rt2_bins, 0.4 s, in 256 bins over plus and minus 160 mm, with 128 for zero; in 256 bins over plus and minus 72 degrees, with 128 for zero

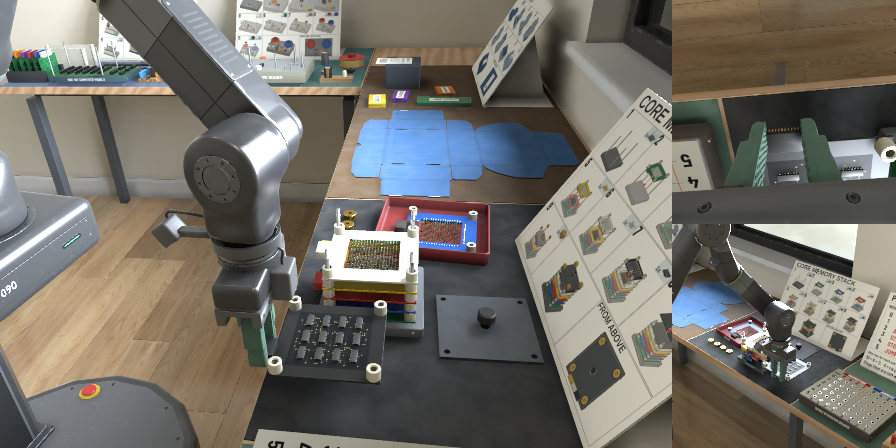R 566 -102 819, 0 0 -100, -13 99 0, 27. Base. Camera 789 -516 1241, -26 83 -50, 96 27 -4

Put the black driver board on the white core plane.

0 131 165 194 128 128 128 255 128 128 128
